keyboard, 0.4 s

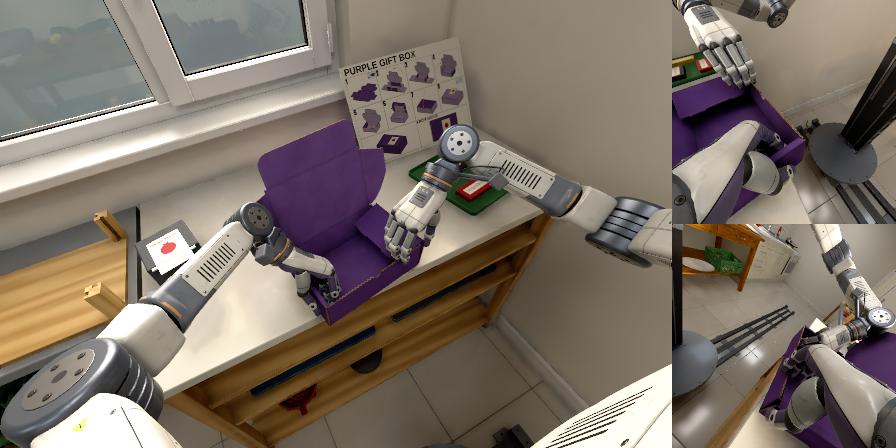R 122 518 408, -3 99 -12, -77 -10 -62, 56, tips 15 11 125, 21 83 126, 4 82 125, -12 82 122, -27 85 109. L -80 564 306, 7 86 -50, -94 -11 -31, 3, tips 18 -39 123, 21 -58 125, 4 -56 123, -12 -54 120, -27 -56 109. Base. Camera 1440, -7 72 69, 100 9 0

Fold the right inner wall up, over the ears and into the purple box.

R> a2 r9 w3 k8 q5 j9 x16 thumb 1 11 -1 index 0 -6 -1 middle 0 1 -1 ring 0 -5 0 little 0 -5 0 L> x3 thumb -1 0 0
